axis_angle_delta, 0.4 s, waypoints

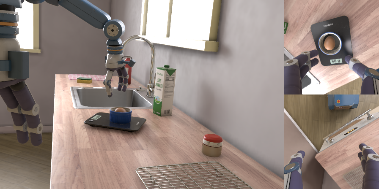R 659 -225 204, 0 0 -100, 0 100 0, 126, tips 0 -75 146, 12 74 147, -12 74 147. L 571 537 144, 4 13 -99, -26 -96 -14, 64, tips 0 41 145, 12 -40 147, -12 -40 146. Camera 907 -514 366, -21 96 -21, 97 23 7

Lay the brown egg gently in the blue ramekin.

right position: 0.1 0.0 0.0; rotation: -0.01 -1.00 0.01 0.2
left position: -2.8 -1.9 2.8; rotation: -0.40 0.89 0.23 0.4; gripper: 6.5; thumb: 0.0 0.0 0.0; index: 0.0 -0.1 0.0; middle: 0.0 -0.1 0.0
